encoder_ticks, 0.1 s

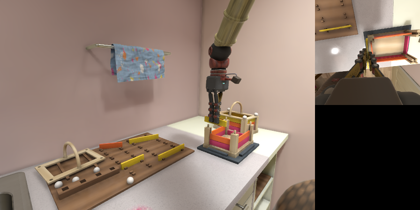R joints 33 13 31 89 1 47 -33, 511 -301 164, 0 2 -100, 0 -100 -2, 5. Torso joints 329. Base. Camera 115 313 351, 78 -60 -18, -61 -79 -1
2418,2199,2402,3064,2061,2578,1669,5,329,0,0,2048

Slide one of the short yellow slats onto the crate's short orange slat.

2438,2195,2407,3070,2048,2566,1613,0,329,0,0,2048
